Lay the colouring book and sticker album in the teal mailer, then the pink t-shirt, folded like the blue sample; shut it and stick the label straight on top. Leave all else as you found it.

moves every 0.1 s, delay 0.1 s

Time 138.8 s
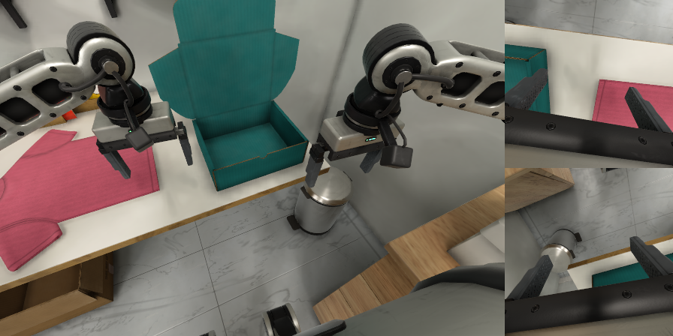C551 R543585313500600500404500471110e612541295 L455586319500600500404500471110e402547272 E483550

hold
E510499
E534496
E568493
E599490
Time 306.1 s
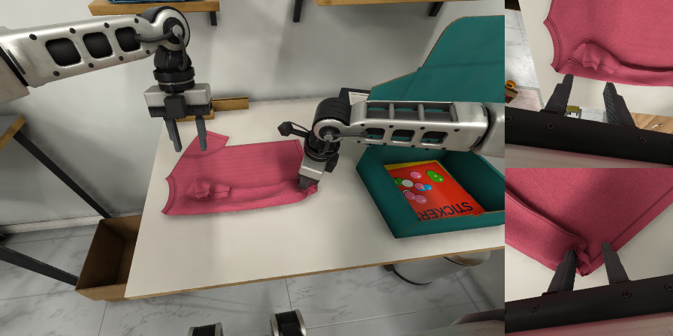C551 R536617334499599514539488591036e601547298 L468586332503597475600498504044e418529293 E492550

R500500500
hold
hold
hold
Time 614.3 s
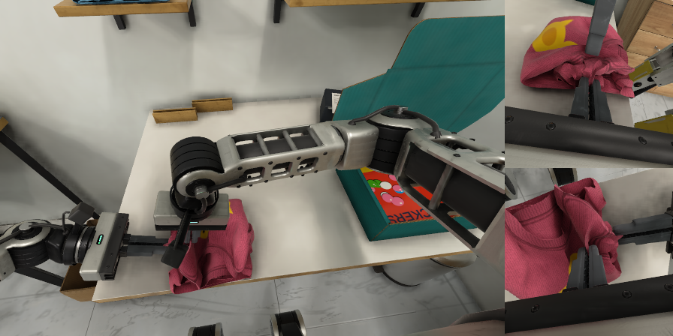C551 R471608291476597497404476489005e554559309 L459613288592537511512499401004e377559226 E492550

hold
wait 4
R500498500 L501500500
R500496500500499501500 L502500500501500499500
R499495500500499503500 L503500501
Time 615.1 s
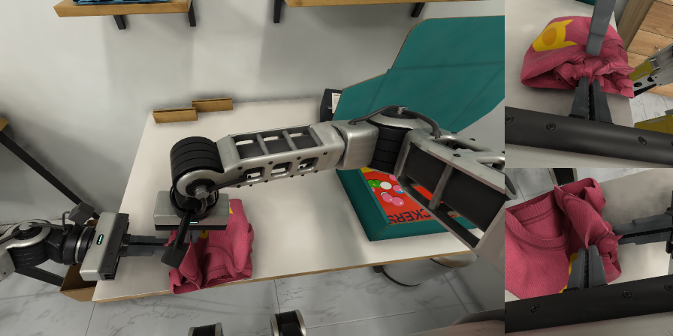C551 R471608291476597497404476489003e554559309 L459613288592537511512499401004e377560226 E492550

R498494500499500503500 L503500501
R497494500499500503500 L504500501500500499500
R496495500500500503500 L504500501
R496497500500500503500 L504500501500499499500
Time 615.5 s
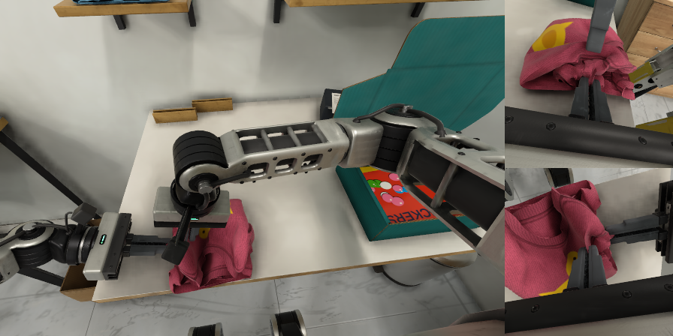C551 R470605291472596496405472488003e556558309 L461613289593536511512500401004e378561226 E492550

R496498500500500504500 L504500501
R496499499500500504500 L504500501501500499500
R495499499499500503500 L504500501
R494499500499500503500 L504500501
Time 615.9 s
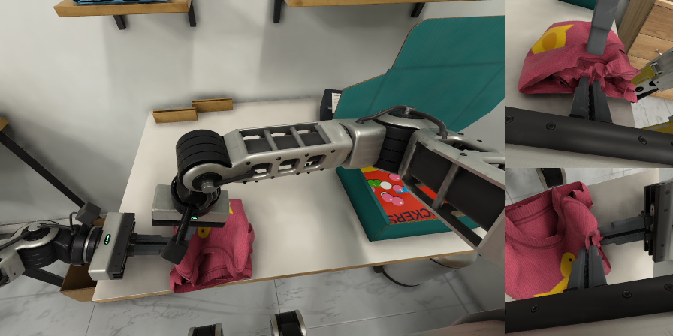C551 R468604291467594496406467488003e556559309 L463613289593534512513501401004e378562227 E492550

R494499499500500504500 L504500501
R495500499500500504500 L504500500
R495501499499500503500 L504499500
R495502500499500503500 L504499501
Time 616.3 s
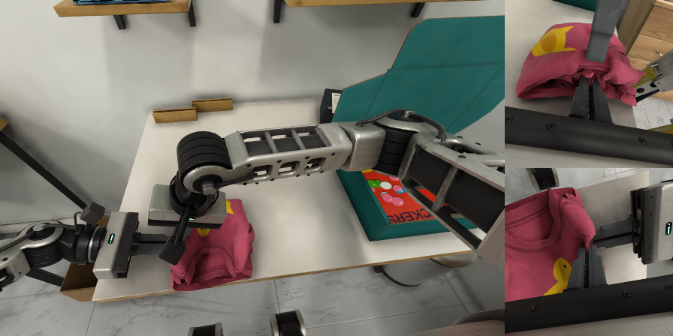C551 R466604290462593495408462488003e557560309 L464613290593534512513501401004e379563227 E492550

R495502499500500503500 L504500501
R496503500500500503500 L503500501
R497503500 L502500501
hold
